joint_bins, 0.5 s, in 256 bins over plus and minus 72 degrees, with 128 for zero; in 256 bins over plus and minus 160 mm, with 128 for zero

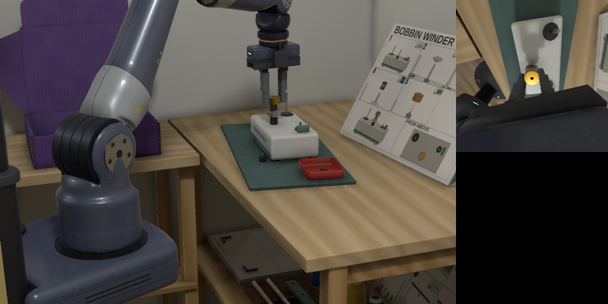R joints -13 42 59 0 78 122, 597 120 930, 2 1 -100, 94 -33 1, 28. Torso joints 400. Base. Camera -562 -1095 1337, 61 73 -30, 76 -65 -2

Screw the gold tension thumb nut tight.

128 128 128 128 128 128 97 128 128 128 128
